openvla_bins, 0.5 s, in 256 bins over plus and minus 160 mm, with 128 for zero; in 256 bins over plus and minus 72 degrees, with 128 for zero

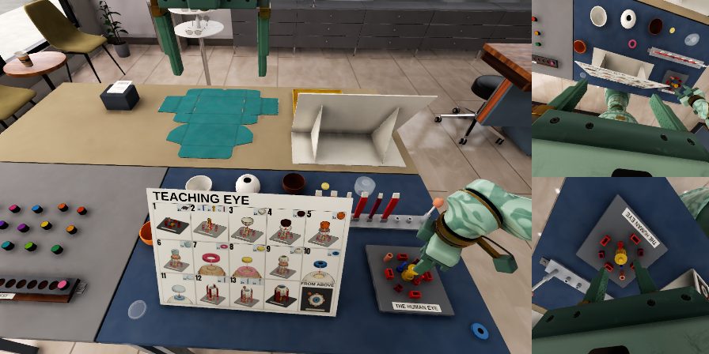R 359 189 568, 1 67 74, -62 59 -52, 45. L -66 -159 352, 0 68 74, 100 2 -2, 110. Base. Camera 659, 0 -67 -74

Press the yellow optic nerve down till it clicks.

128 131 130 128 128 128 0 128 128 128 128 128 128 255 128 128 128
